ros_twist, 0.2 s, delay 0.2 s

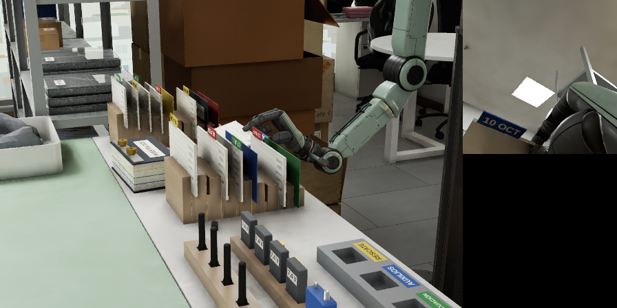R 515 235 87, 88 46 -7, 17 -19 97, 0, tips 20 48 147, 23 64 149, 8 54 75, -14 52 68. Base. Camera 286 1945 583, 15 -94 -31, -99 -16 -1

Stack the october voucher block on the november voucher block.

twist: {linear: {x: 0.000, y: 0.000, z: -0.005}, angular: {x: 0.00, y: 0.00, z: 0.00}}
gripper: {position: 0.000}
thumb: {thumb_x: 0.000, thumb_y: 0.000, thumb_z: 0.000}
index: {index_x: 0.000, index_y: 0.000, index_z: 0.000}
middle: {middle_x: 0.000, middle_y: 0.000, middle_z: 0.000}
ring: {ring_x: 0.000, ring_y: 0.000, ring_z: 0.000}
cmd_vel: {linear: {x: 0.000, y: 0.000}, angular: {z: 0.00}}
